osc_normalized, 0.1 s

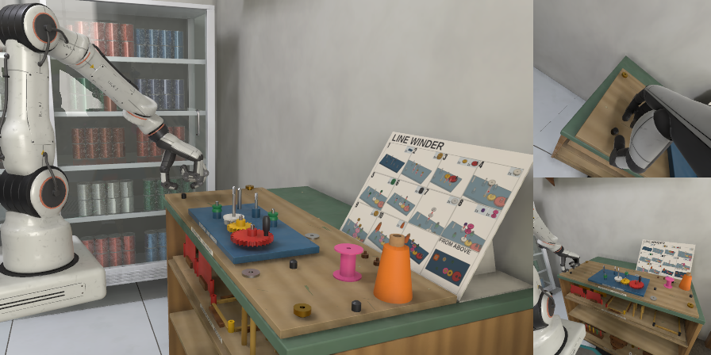R 518 199 42, -1 -1 -100, 98 -20 -1, 21, tips 24 37 154, 24 96 157, 9 62 105, -14 57 93, -31 55 85. Base. Camera -91 -1173 389, 55 81 -20, 83 -56 2

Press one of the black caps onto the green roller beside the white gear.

[0.000, 0.000, 0.000, 0.000, 0.000, 0.000, 0.69, 0.000, 0.000, 0.000, 0.000, 0.000, 0.000, 0.000, 0.000, 0.000, 0.000, 0.000, 0.000, 0.000, 0.000, 0.000, 0.000, 0.000, 0.000]
